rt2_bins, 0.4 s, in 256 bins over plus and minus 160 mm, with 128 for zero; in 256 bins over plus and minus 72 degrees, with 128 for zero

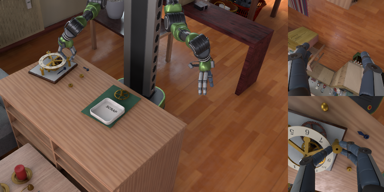R 482 -209 884, -1 0 -100, -36 93 1, 16, tips 0 -16 143, 12 16 146, -12 17 146. L 532 686 1057, 33 34 -88, -94 6 -33, 126, tips 0 75 145, 12 -74 147, -12 -74 147. Base. Camera 1766 919 2073, -68 -31 -67, -45 89 4

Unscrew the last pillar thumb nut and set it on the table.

0 129 129 128 128 128 209 254 128 128 128 128 128 128 128 128 128 128 128 128 128 128 128 0 128 128 128 128 128 128 128 128 128 128 128 128
